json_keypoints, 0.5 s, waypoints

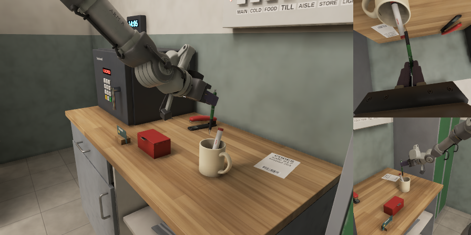R 716 252 227, 59 67 -45, -75 66 0, 10. Camera 712 -421 398, -14 94 -32, 99 15 1
{"arm": {"points": [645.2, 172.4, 281.8, 727.3, 242.6, 227.5, 704.8, 262.4, 227.4]}}

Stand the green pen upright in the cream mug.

{"arm": {"points": [640.9, 167.7, 201.7, 719.0, 241.6, 147.4, 704.0, 254.8, 147.5]}}
